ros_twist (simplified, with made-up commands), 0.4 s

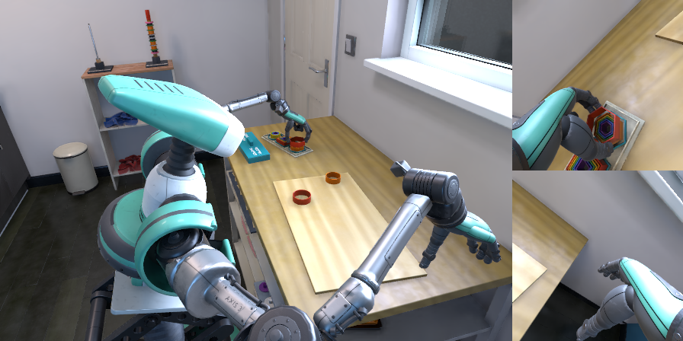R 591 -349 194, 0 0 -100, 100 -1 0, 96, tips 15 -12 123, 21 106 124, 4 106 125, -13 107 122, -28 104 102. L 609 547 54, -1 -3 -100, -98 20 0, 60, tips 15 -9 124, 24 -84 125, 6 -84 125, -10 -40 64, -22 -39 58. Base. Camera 115 -746 696, 20 84 -50, 97 -25 -5

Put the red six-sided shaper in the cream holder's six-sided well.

right_twist: {linear: {x: 0.000, y: 0.000, z: 0.000}, angular: {x: 0.00, y: 0.00, z: 0.00}}
right_gripper: {position: 0.096}
right_thumb: {thumb_x: 0.000, thumb_y: 0.000, thumb_z: 0.000}
right_index: {index_x: 0.000, index_y: 0.000, index_z: 0.000}
right_middle: {middle_x: 0.000, middle_y: 0.000, middle_z: 0.000}
right_ring: {ring_x: 0.000, ring_y: 0.000, ring_z: 0.000}
right_little: {little_x: 0.000, little_y: 0.000, little_z: 0.000}
left_twist: {linear: {x: -0.001, y: 0.001, z: -0.033}, angular: {x: 0.00, y: 0.00, z: 0.00}}
left_gripper: {position: 0.057}
left_thumb: {thumb_x: 0.000, thumb_y: 0.000, thumb_z: 0.000}
left_index: {index_x: 0.000, index_y: 0.000, index_z: 0.000}
left_middle: {middle_x: 0.000, middle_y: 0.000, middle_z: 0.000}
left_ring: {ring_x: 0.000, ring_y: 0.000, ring_z: 0.000}
left_little: {little_x: 0.000, little_y: 0.000, little_z: 0.000}
cmd_vel: {linear: {x: 0.000, y: 0.000}, angular: {z: 0.000}}
